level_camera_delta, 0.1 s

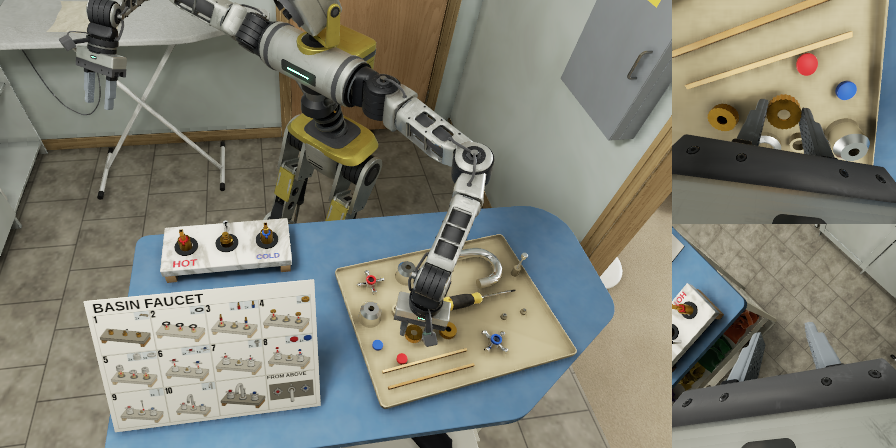R -556 744 1004, -20 88 -43, -90 0 43, 52. L 227 993 519, 0 100 0, -97 0 23, 40. Base. Camera 1040, 4 76 64, 100 -5 0

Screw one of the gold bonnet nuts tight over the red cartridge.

R500500500 L489452504500501500490 B500500500
